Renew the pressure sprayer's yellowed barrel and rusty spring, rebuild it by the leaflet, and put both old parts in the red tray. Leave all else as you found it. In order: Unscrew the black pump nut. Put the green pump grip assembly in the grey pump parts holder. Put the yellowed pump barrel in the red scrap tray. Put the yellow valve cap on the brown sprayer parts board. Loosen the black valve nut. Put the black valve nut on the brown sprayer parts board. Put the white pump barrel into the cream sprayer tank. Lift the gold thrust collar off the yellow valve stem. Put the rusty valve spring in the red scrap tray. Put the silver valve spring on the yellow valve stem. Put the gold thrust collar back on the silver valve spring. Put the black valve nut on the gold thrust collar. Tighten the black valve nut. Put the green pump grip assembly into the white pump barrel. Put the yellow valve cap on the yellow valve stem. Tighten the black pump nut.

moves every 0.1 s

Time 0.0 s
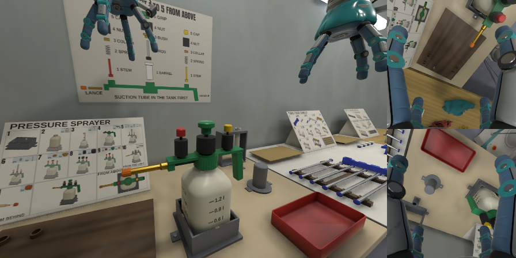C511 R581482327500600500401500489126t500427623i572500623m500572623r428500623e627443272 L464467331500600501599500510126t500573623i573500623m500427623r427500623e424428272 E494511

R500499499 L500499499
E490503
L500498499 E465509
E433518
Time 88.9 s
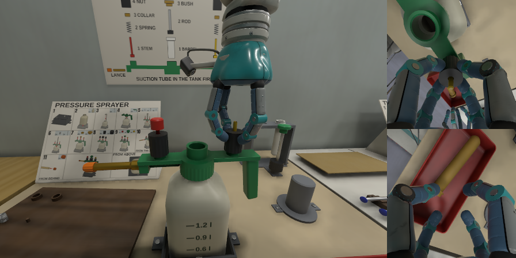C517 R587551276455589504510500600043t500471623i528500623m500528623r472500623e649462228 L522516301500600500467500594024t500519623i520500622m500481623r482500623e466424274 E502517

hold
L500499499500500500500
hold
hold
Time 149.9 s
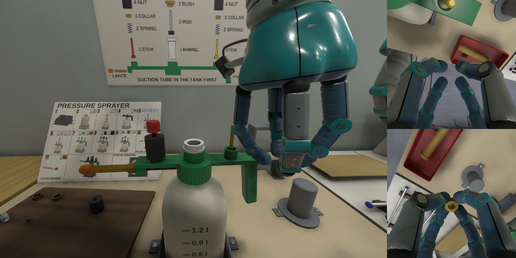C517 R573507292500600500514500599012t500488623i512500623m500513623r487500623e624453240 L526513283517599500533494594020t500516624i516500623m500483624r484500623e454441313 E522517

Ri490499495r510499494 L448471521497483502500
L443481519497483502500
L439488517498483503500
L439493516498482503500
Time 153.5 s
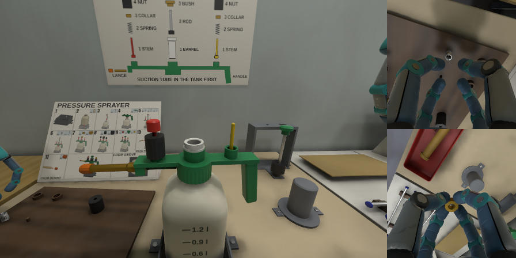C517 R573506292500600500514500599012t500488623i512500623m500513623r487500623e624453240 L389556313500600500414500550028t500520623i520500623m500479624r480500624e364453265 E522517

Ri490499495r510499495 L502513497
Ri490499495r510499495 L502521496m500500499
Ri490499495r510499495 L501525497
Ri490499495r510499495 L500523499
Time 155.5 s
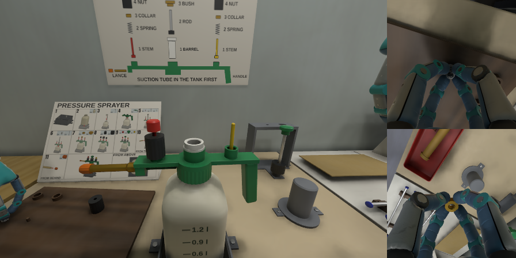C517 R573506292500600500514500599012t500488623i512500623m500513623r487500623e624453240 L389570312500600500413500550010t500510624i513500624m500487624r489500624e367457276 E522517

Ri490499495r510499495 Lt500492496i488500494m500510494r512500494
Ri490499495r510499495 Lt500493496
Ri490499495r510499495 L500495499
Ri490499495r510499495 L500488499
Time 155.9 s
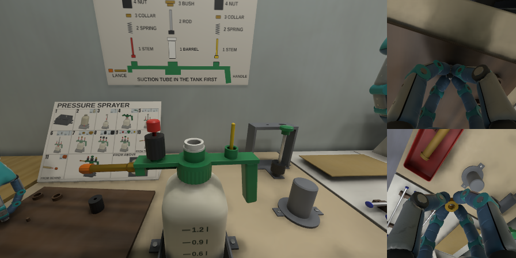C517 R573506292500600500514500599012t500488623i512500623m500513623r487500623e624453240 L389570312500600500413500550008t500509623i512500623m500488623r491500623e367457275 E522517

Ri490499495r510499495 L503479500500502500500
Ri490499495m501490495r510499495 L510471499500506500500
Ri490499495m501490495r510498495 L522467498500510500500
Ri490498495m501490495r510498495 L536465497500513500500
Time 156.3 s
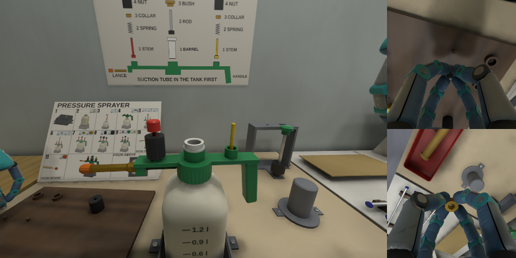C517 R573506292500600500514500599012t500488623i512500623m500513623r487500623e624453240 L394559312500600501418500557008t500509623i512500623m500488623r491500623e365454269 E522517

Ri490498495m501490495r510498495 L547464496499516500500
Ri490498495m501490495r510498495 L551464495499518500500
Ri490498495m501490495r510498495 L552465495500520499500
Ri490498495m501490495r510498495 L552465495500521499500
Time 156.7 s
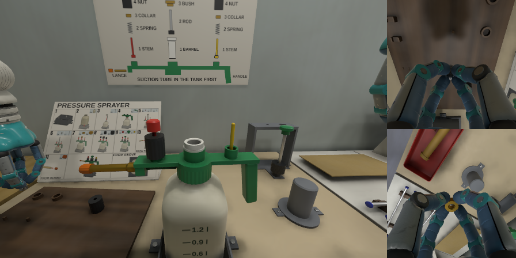C517 R573506292500600500514500599012t500488623i512500623m500513623r487500623e624453240 L415544310500600500435500576008t500509623i512500623m500488623r491500623e366453271 E522517

Ri490498495m501490495r510498495 L553464495500522500500
Ri490498495m501490495r510498495 L553464495500523500500
Ri490498495m501490495r510498495 L552465495499523499500
Ri490498495m501490495r510498495 L551465495499524499500e528490537
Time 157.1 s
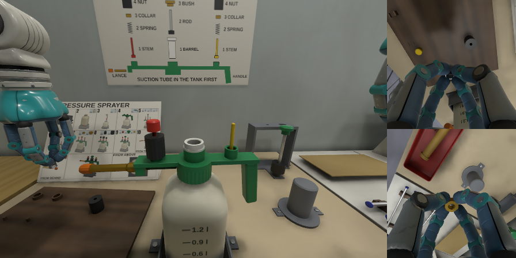C517 R573506292500600500514500599012t500488623i512500623m500513623r487500623e624453240 L438529308500600500464500593008t500509623i512500623m500488623r491500623e373452284 E522517

Ri490498495m501490495r510498495 L552465495500524500500
Ri490498495m501490495r510498495 L552465495500524500500
Ri490498495m501490495r510498495 L552465494500523500500
Ri490498495m501490495r510498495 L551464495500522499500
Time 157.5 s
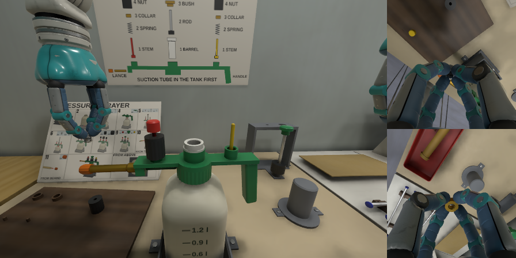C517 R573507292500600500514500599012t500488623i512500623m500513623r487500623e624453240 L460514306500600501499499600008t500509623i512500623m500488623r491500623e389446299 E522517

Ri490498495m501490495r510498495 L549466495499521499500e545482523
Ri490498495m501490495r510498495 L547469495499520499500i488500493r509500495
Ri490498495m501490495r510498495 L545476495500520500500
Ri490498495m501490495r510498495 L546485495500520500500
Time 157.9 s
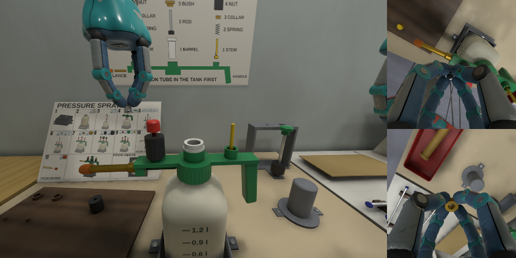C517 R573507292500600500514500599012t500488623i512500623m500513623r487500623e624453240 L481501303500600500530500595008t500509623i511500623m500488623r490500623e409439308 E522517

Ri490498495m501490495r510498495 L551493495500519500500
Ri490498495m501490495r510498495 L557499495500518499500e558499513
Ri490498495m501490495r510498495 L558502494500517499500i490500495r510500495e559500508
Ri490498495m501490495r510498495 L555503494501515499500
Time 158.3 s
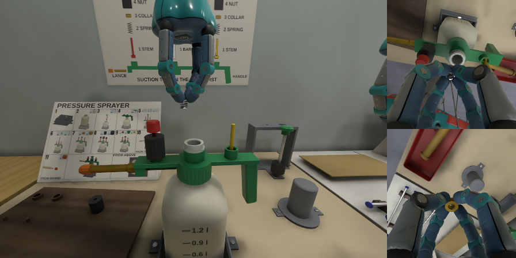C517 R573507292500600500514500599012t500488623i512500623m500513623r487500623e624453240 L504501301500600499555501584008t500509623i511500623m500488623r490500623e433438314 E522517

Ri490498495m501490495r510498495 L546502495501512499500
Ri490498495m501490495r510498495 L534501496500509499500
Ri490498495m501490495r510498495 L520500497500505499500
Ri490498495m501490495r510498495 L508500498
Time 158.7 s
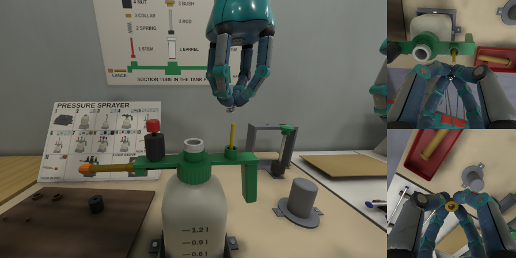C517 R573506292500600500514500599012t500488623i512500623m500513623r487500623e624453240 L520502300500600500566500575008t500509623i511500623m500488623r490500623e449440314 E522517

Ri490498495m501490495r510498495
Ri490498495m501490495r510498495
Ri490498495m501490495r510498495
Ri490498495m501491495r510498495 L500501500
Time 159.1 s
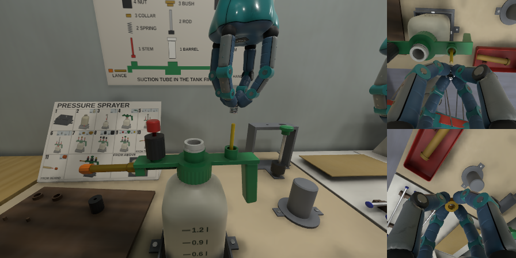C517 R573506292500600500514500599012t500488623i512500623m500513623r487500623e624453240 L520502300500600500566500575008t500509623i511500623m500488623r490500623e449440314 E522517

Ri490498495m501491495r510498495 L500506501
Ri490498495m501491495r510498495 L500508500
Ri490498495m501490496r510498495 L499508499
Ri490498495m501491496r510498495 L499507499
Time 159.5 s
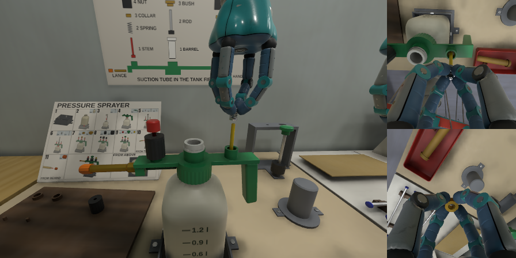C517 R573506292500600500514500599012t500488623i512500623m500513623r487500623e624453240 L520505300500600500566500575008t500509623i511500623m500488623r490500623e449442315 E522517

Ri490498495m501490496r510498495 L500507499
Ri490498495m501490495r510498495 L500510499
Ri490498495m501490495r510498495 L500515499
Ri490498495m501490495r510498495 L500515500
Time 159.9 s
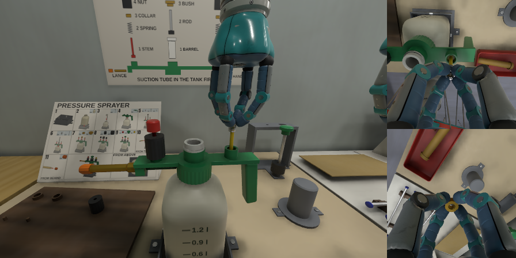C517 R573506292500600500514500599012t500488623i512500623m500513623r487500623e624453240 L520510300500600500566500575008t500509623i511500623m500488623r490500623e450445315 E522517

Ri490498495m501490495r510498495 L500512500500501500500
Ri490498495m501490495r510498495 L499508499
Ri490498495m501490495r510498495
Ri490498495m501490495r510498495
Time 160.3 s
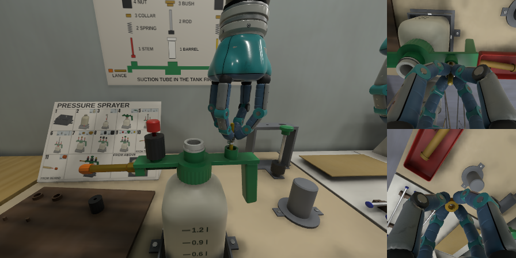C517 R573506292500600500514500599012t500488623i512500623m500513623r487500623e624453240 L520514300500600500567500575008t500509623i511500623m500488623r490500623e451447316 E522517

Ri490498495m501490495r510498495
Ri490498495m501490495r510498495
Ri490498495m501490495r510498495 L500499499
Ri490498495m501490495r510498495 L500501499
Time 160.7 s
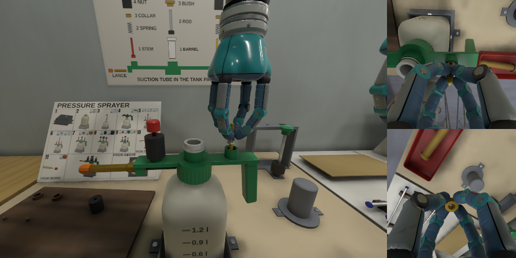C517 R573506292500600500514500599012t500488623i512500623m500513623r487500623e624453240 L520514300500600500567500575008t500509623i511500623m500488623r490500623e451447316 E522517

Ri490498495m501490495r510498495 L500503499
Ri490499495m501490495r510498495 L500504499
Ri490499495m501490495r510499495 L500503499
Ri490499495m501490495r510499495 L499503499
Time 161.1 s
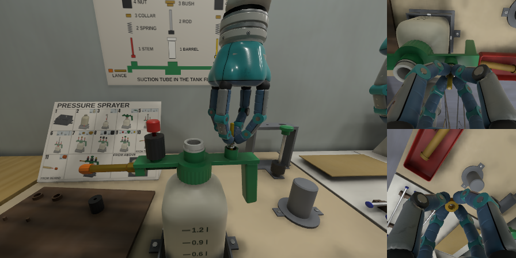C517 R573506292500600500514500599012t500488623i512500623m500513623r487500623e624453240 L521516300500600500566500575008t500509623i511500623m500488623r490500623e451448316 E522517

Ri490499495m501490495r510499495 L499503499
Ri490499495m501490495r510499495 L500499499
Ri490499495m501490495r510499495 L499498500
Ri490499495m501490495r510499495 Lt500495498m499511494
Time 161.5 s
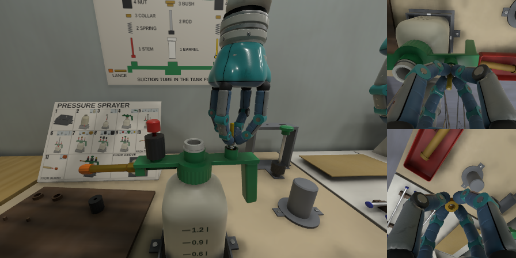C517 R573506292500600500514500599012t500488623i512500623m500513623r487500623e624453240 L521516300500600500566500575008t500509622i511500623m500488623r490500623e451448316 E522517

Ri490499495m501490495r510499495
Ri490499495m501490495r510499495
Ri490499495m501490495r510499495
Ri490499495m501490495r510499495
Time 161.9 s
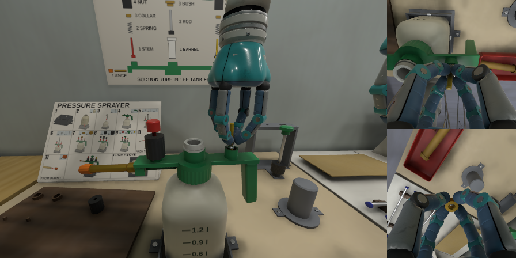C517 R573506292500600500514500599012t500488623i512500623m500513623r487500623e624453240 L520516300500600500567500575008t500509623i511500623m500488622r490500623e451448316 E522517

Ri490499495m501490495r510499495
Ri490499495m501490495r510499495 L500498499501499501500
Ri490499495m501490495r510499495
Ri490499495m501490495r510499495 L501498499
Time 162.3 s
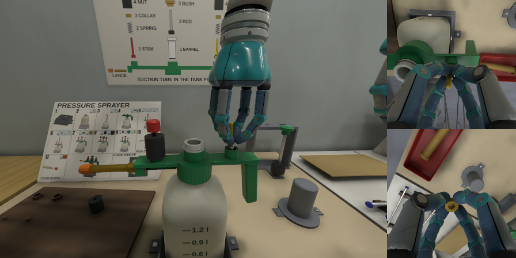C517 R573506292500600500514500599012t500488623i512500623m500513623r487500623e624453240 L521516300500600500566500575008t500509623i511500623m500488622r490500623e452448316 E522517

Ri490499495m501490495r510499495 L501500499
Ri490499495m501490495r510499495 L501502498
Ri490499495m501490495r510499495 L500503499
Ri490499495m501490495r510499495 L500504499
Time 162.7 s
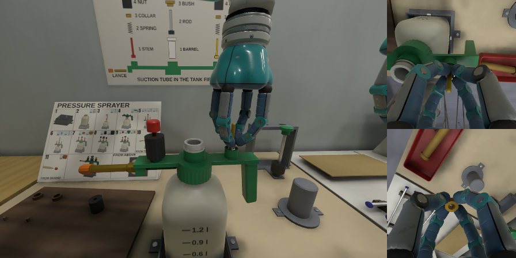C517 R573506292500600500514500599012t500488623i512500623m500513623r487500623e624453240 L521517300499600500566500575008t500509623i511500623m500488622r490500623e452448316 E522517

Ri490499495m501490495r510499495
Ri490499494m501490495r510499495 L499500499t500494497i490499495m499510495r510499495
Ri490499494m501490495r510499495
Ri490499495m501490495r510499495
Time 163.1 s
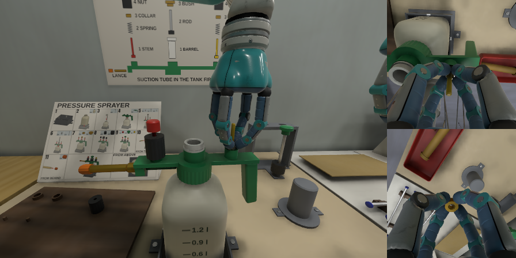C517 R573506292500600500514500599012t500488623i512500623m500513623r487500623e624453240 L521518300500600501566500575008t500509623i511500623m500488622r490500623e452449316 E522517

Ri490499495m501490495r510499495 Lt500495497i491499495m499509495r509499496
Ri490499495m501490495r510499495 Lt500498499i496500498m499504498r504500498
Ri490499495m501490495r510499495 Lt500501500i501500500m500499500r499500500
Ri490499495m501490495r510499495 Lt500502500i502500500m500498500r498500500
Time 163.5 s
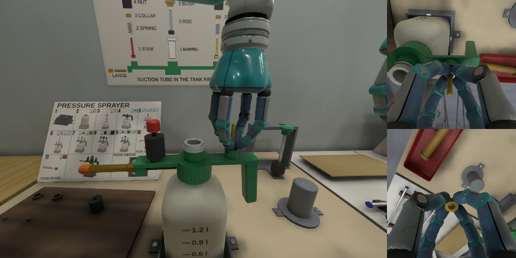C517 R573506292500600500514500599012t500488623i512500623m500513623r487500623e624453240 L521518300500600500566500575009t500510623i512500623m500487623r490500623e452449316 E522517

Ri490499495m501490495r510499495 L500498499t500503500i503500500m500497500r497500500
Ri490499495m501490495r510499495 Lt500504500i504500500m500497500r496500500
Ri490499495m501490495r510499495 Lt500510500i509500500m500491500r490500500
Ri490499495m501490495r510499495 Lt500516500i515500500m500485500r484500500
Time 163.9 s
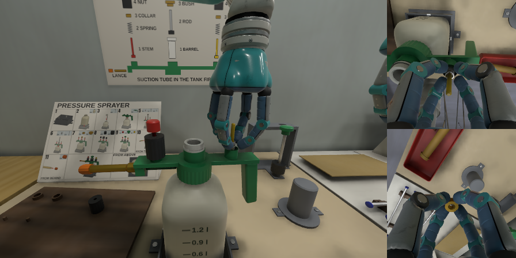C517 R573506292500600500514500599012t500488623i512500623m500513623r487500623e624453240 L521518300500600500566500575020t500516623i517500623m500483623r484500623e452449316 E522517

Ri490499495m501490495r510499495 Li512500500m500489500r487500500
Ri490499495m501490495r510499495
Ri490499495m501490495r510499495
Ri490499495m501490495r510499495
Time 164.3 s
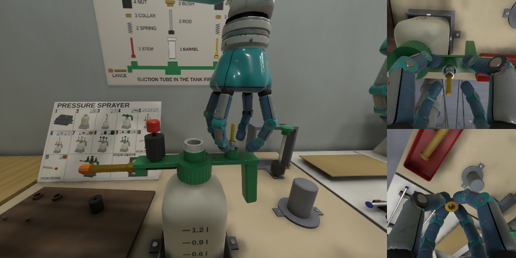C517 R573506292500600500514500599012t500488623i512500623m500513623r487500623e624453240 L521518300500600501566500575043t500528623i528500623m500472623r472500623e452449316 E522517

Ri490499496m501490495r510499495
Ri490499496m501490495r510499495
Ri490499495m501490495r510499495
Ri490499495m501490495r510499495
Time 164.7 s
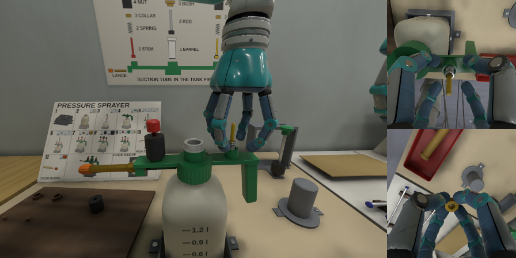C517 R573506292500600500514500599012t500488623i512500623m500513623r487500623e624453240 L521518300500600501566500575044t500529623i529500623m500472623r472500623e452449316 E522517

Ri490499495m501490495r510499495 L500498500
Ri490499495m501490495r510499495 L500491500
Ri490499495m501490495r510499495 L499480499
R493498500500506500500i490499495m501490495r510499495 L499473499
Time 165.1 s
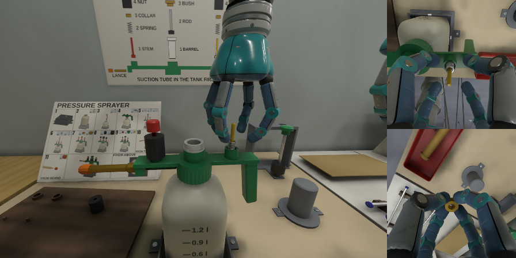C517 R573506292500600500515500599012t500488623i512500623m500513623r487500623e624453240 L521513300500600501566500575044t500529623i529500623m500472623r472500623e452447316 E522517

R484498501500514500500i490499495m501490495r510499495 L498472499500499500500
R474498502500524500500i490499495m501490495r510499495 L488476502499497500500
R467498503500533500500i490499495m501490495r510499495 L474482506500495500500
R463497504500540499500i490499495m501490495r510499495 L457488509500493500500
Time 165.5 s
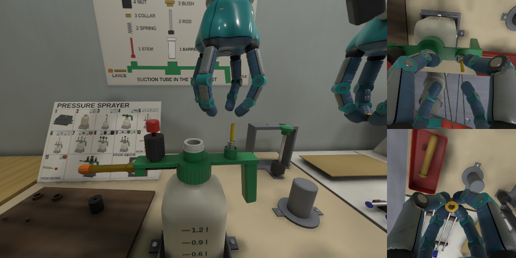C517 R561506293500600500552500585012t500488623i512500623m500513623r487500623e618451246 L513504302500600501562500579044t500529623i529500623m500472623r472500623e445442315 E522517

R463497504500544499500i490499495m501490495r510499495e474489519 L444493512500492500500
R464497504500545500500i490499495m501490495r510499495e473488517 L438496513500491500500
R465497504501545500500i490499495m501490495r510499495 L437498513500490500500
R466497504501545500500 L439505513500489501500
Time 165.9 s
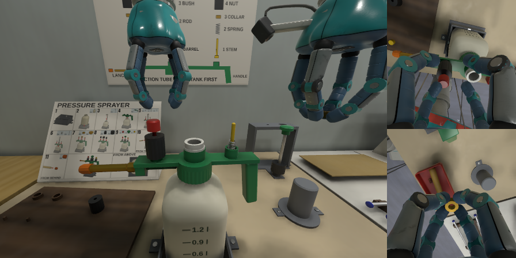C517 R546505296500600500594500535012t500488623i512500623m500513623r487500623e607446254 L487503308500600501550499587044t500529623i529500623m500472623r472500623e418442313 E522517

R466497504500545500500 L441515513499488501500e443508482
R465498504500546500500 L445528512499488500500
R464498504500545500500 L451537510500489500500
R464498504501542500500 L453542509500489501500
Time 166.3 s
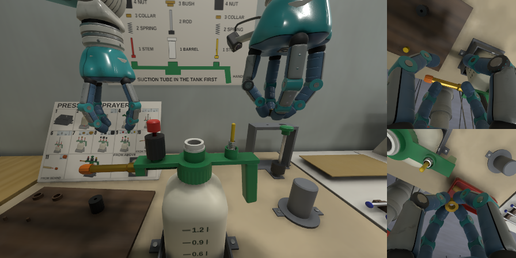C517 R530505298500600499595500470012t500488623i512500623m500513623r487500623e594443259 L465517314500600500534500594044t500529623i529500623m500472623r472500623e396447305 E522517

R467497504501538500500 L454542510500489501500
R472497503500530500500e472491505 L455543510501489500500
R478498501500521500500 L457545509501489500500
R487499500500512500500 L465547506500490500500
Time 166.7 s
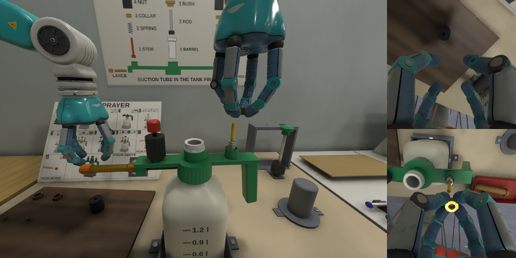C517 R520505299500600500577500436012t500488623i512500623m500513623r487500623e582439262 L446537318500600500518500598044t500529623i529500623m500472623r472500623e383455297 E522517

R495499500 L476548504500491501500
L488542503501493501500e503514507
L496533501501496500500
L499519499
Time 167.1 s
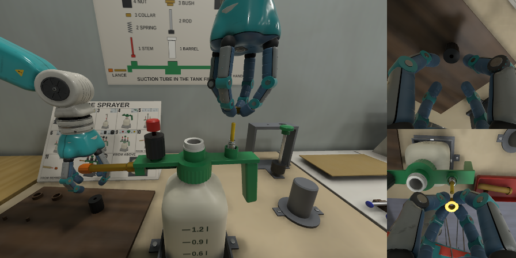C517 R519505299500600500575500434012t500488623i512500623m500513623r487500623e580439262 L441553319500600500510500600044t500529623i529500623m500472623r472500623e383461299 E522517

L499506499500499500500
hold
hold
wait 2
R500503501
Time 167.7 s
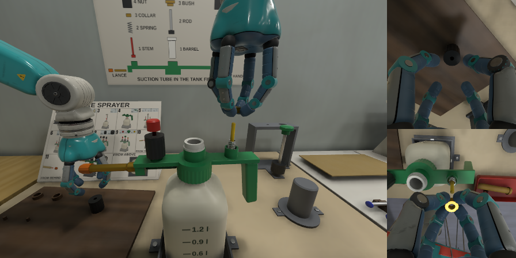C517 R519505299500600500576500434012t500488623i512500623m500513623r487500623e581439262 L441554319500600500509500600044t500529623i529500623m500472623r472500623e383462299 E522517

R500507503 L500499499
R500509503 L500499499
R500507501
R500506499
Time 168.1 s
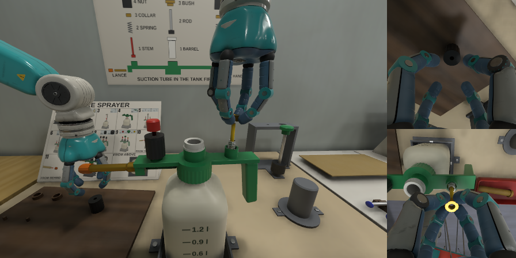C517 R519508300500600500576500434012t500488623i512500623m500513623r487500623e580441263 L441554319500600500509500600044t500529623i529500623m500472623r472500623e383462299 E522517

R500507498
R500511499
R499514499
R499513499
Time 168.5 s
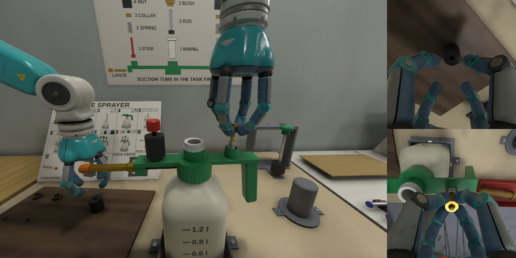C517 R519513300500600500576500435012t500488623i512500623m500513623r487500623e580444264 L441554319500600500509500600044t500529623i529500623m500472623r472500623e383462299 E522517

R500509499
R500505499
hold
hold
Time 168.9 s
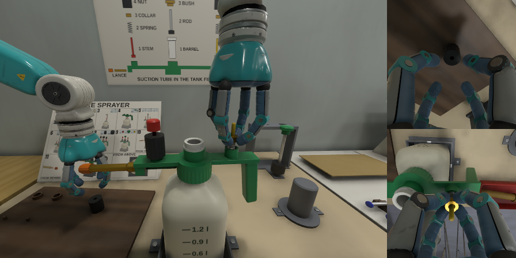C517 R519516300500600500576500434012t500488623i512500623m500513623r487500623e580445265 L441554319499600500509500600044t500529623i529500623m500472623r472500623e383462299 E522517

hold
hold
Rt500503499i495499498m501495498r505499498
Rt500499500i499500500m500499500r501500500
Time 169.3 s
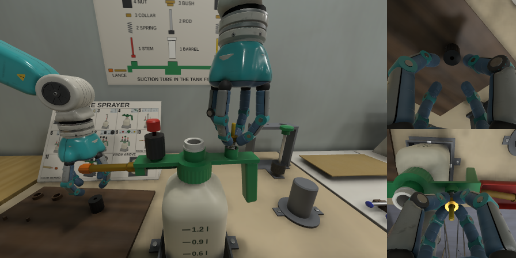C517 R519516300500600500576500434012t500488623i512500623m500513623r487500623e580445265 L441554319500600500509500600044t500529623i529500623m500472623r472500623e383462299 E522517

Rt500499500i501500500m500502500r499500500
Rt500498500i503500500m500503500r497500500
Rt500497499i504500499m500504499r496500499
Rt500493500i507500500m500507500r493500500
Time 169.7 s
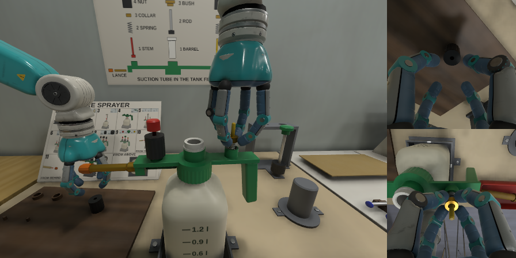C517 R519516300500600500576500434018t500485623i515500623m500516623r484500623e580445265 L441554319500600500509500600044t500529623i529500623m500472623r472500623e383462299 E522517

Rt500494500i506500500m500505500r495500500
hold
hold
Rt500499500
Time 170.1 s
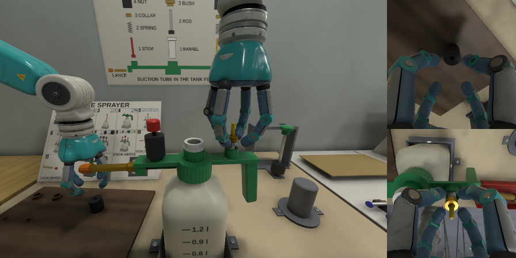C517 R519516300500600500576500434028t500479623i521500623m500521623r479500623e580445265 L441554319500600500509500600044t500529623i529500623m500472623r472500623e383462299 E522517

R500493499 L500504500
R500482500 L500514500
R500474500500501500500 L499521500
R501471500500502500500 L499525499
